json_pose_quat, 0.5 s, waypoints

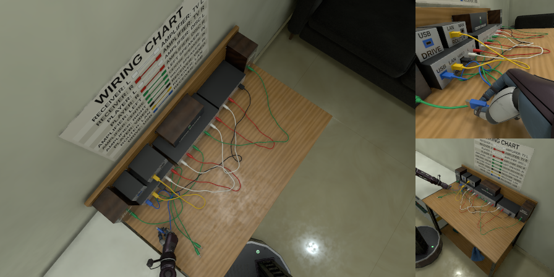R 410 -436 42, 51 -49 -71, -69 -72 0, 0, tips 13 30 104, 13 48 105, 5 37 55, -8 34 50, -18 33 45. Base. Camera 187 -525 1240, -3 -24 -97, -99 14 0
{"arm": {"position": [0.410, -0.436, 0.042], "rotation": [0.143, 0.858, -0.343, 0.355], "gripper": 0.000, "thumb": [0.013, 0.030, 0.104], "index": [0.013, 0.048, 0.105], "middle": [0.005, 0.037, 0.055], "ring": [-0.008, 0.034, 0.050], "little": [-0.018, 0.033, 0.045]}, "base": [0.000, 0.000, 0.000]}

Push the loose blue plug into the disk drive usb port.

{"arm": {"position": [0.411, -0.439, 0.069], "rotation": [0.071, 0.839, -0.376, 0.385], "thumb": [0.014, 0.039, 0.101], "index": [0.014, 0.039, 0.102], "middle": [0.005, 0.038, 0.054], "ring": [-0.008, 0.035, 0.049], "little": [-0.018, 0.034, 0.044]}}
